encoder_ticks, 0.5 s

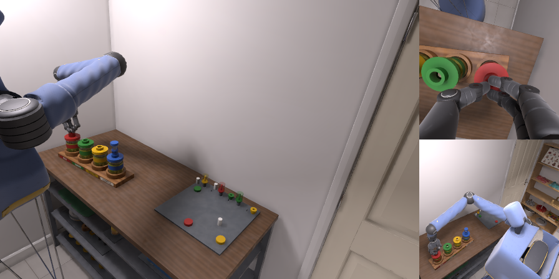R joints 101 -13 -107 85 -70 12 99, 634 340 196, 0 2 -100, 1 100 2, 0, tips 0 -9 173, 15 7 173, -15 6 173. Torso joints 799. Base. Camera -346 -1066 951, 82 38 -44, 46 -88 10
3195,1903,830,3012,1246,2184,3171,0,0,-9,173,15,7,173,-15,6,173,799,0,0,2048

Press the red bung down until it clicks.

3226,1961,847,3082,1238,2191,3204,34,0,-29,177,15,28,179,-15,28,178,799,0,0,2048
